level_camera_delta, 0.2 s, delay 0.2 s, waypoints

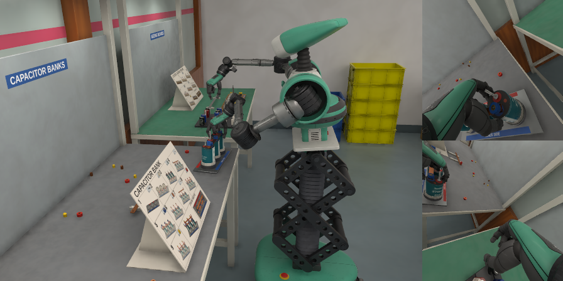R 4 560 2205, -1 100 1, -87 -1 -50, 16, tips 15 25 124, 15 69 125, 6 44 74, -10 40 66, -21 39 59. L 16 676 1837, 1 100 0, 100 -1 -3, 49, tips 15 -15 124, 22 -83 125, 5 -75 125, -10 -43 56, -22 -42 51. Base. Camera 784, -1 36 93, 100 3 0

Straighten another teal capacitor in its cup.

R500501501500500500501t500500500i500500500m500500500r500500499l500500500 L500500504501498500496t500501500i500499500m500499500r500500500l501500500 B500500500
